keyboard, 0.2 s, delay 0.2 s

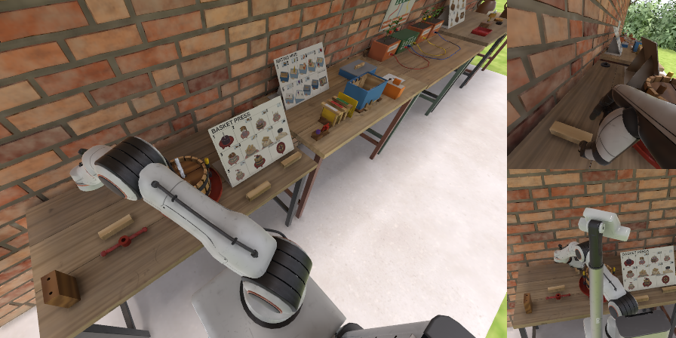R -524 775 620, -30 88 36, 75 -1 66, 34, tips 21 28 177, 21 105 179, 9 62 106, -14 58 93, -31 56 84. Base. Camera 862, 0 77 63, 100 0 0

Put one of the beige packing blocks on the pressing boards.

> a5 f17 w6 x3 thumb 0 2 0 index 0 -3 0
